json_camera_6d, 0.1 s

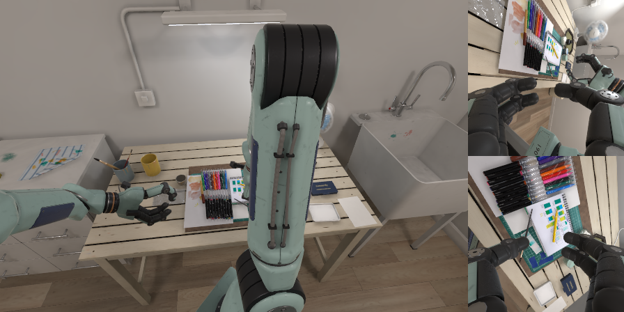R 68 109 871, 0 43 90, 32 -85 41, 60, tips 0 -42 168, 15 41 169, -15 41 169. L -218 165 743, 72 16 68, 51 -79 -35, 28, tips 0 26 158, 15 -25 160, -15 -24 160. Camera 838, 0 -74 -67
{"right": {"position": [0.068, 0.109, 0.871], "rotation": [-0.949, -0.286, 0.134, 0.316, -0.854, 0.414], "gripper": 0.060, "thumb": [0.000, -0.042, 0.168], "index": [0.015, 0.041, 0.169], "middle": [-0.015, 0.041, 0.169]}, "left": {"position": [-0.218, 0.165, 0.743], "rotation": [-0.477, -0.594, 0.648, 0.507, -0.788, -0.349], "gripper": 0.028, "thumb": [0.000, 0.026, 0.158], "index": [0.015, -0.025, 0.160], "middle": [-0.015, -0.024, 0.160]}}

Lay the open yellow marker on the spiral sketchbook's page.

{"right": {"position": [0.069, 0.109, 0.869], "rotation": [-0.948, -0.288, 0.137, 0.319, -0.855, 0.409], "gripper": 0.059, "thumb": [0.000, -0.042, 0.168], "index": [0.015, 0.041, 0.169], "middle": [-0.015, 0.040, 0.169]}, "left": {"position": [-0.218, 0.165, 0.743], "rotation": [-0.478, -0.594, 0.648, 0.507, -0.788, -0.349], "gripper": 0.028, "thumb": [0.000, 0.026, 0.158], "index": [0.015, -0.024, 0.160], "middle": [-0.015, -0.024, 0.159]}}
